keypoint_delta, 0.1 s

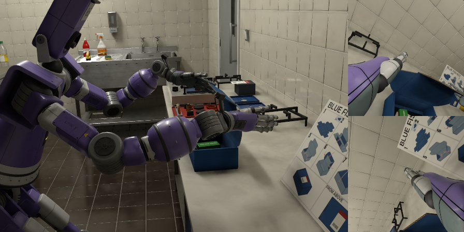R 221 325 1181, 19 -12 98, 92 36 -13, 29, tips 56 104 74, 27 143 97, 5 153 102, -18 145 97. L 71 330 1522, 21 35 -91, -96 -10 -26, 27, tips 55 -104 74, 26 -141 101, 4 -150 106, -17 -145 97. Base. Camera 1420, -1 28 96, 100 4 0

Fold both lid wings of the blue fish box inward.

R500500500496498500504501499t500501500i500500500m500500500r500499501 L529514500507463489513472495t499500500i501498497m500499498r500500500
